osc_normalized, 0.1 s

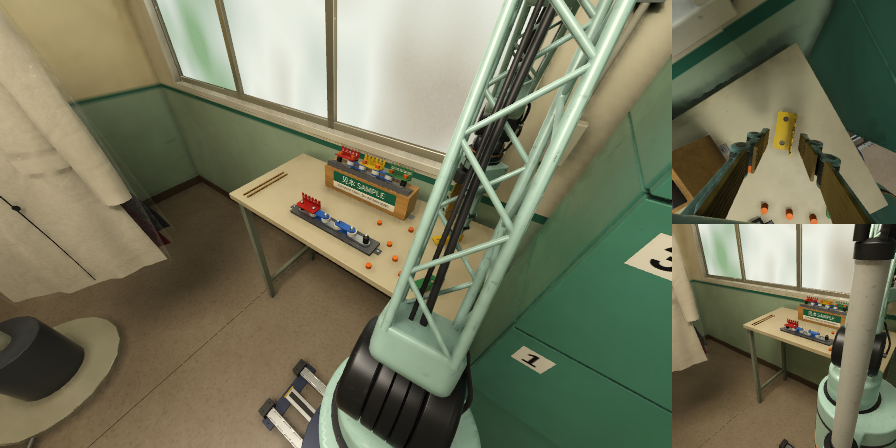R 108 -603 87, 1 1 -100, -78 63 -1, 59. Base. Camera 31 144 665, 45 -58 -68, -79 -61 0

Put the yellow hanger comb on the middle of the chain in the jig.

[-0.001, 0.002, -0.004, 0.000, 0.000, 0.000, 0.33, 0.000, 0.000, 0.000]
